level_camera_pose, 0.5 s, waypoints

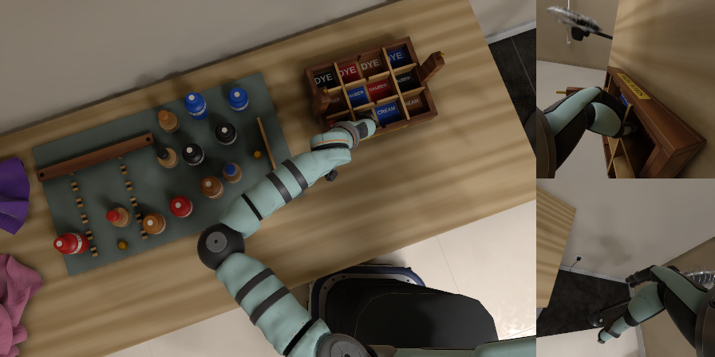R 763 926 93, 0 100 0, 31 0 95, 81, tips 13 -10 103, 18 89 104, 3 90 105. L 204 1136 273, -10 88 47, -97 1 -24, 3, tips 12 -32 105, 18 -47 105, 3 -47 106. Base. Camera 1978, 0 99 12, 100 0 0
R691731273500600500531500595081t500500500i500500500m500500500 L551784318490588547403501476003t500500500i500500500m500500500 B500500500

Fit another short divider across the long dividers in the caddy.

L551784318489588547403501476015t500506500i500494500m500494500
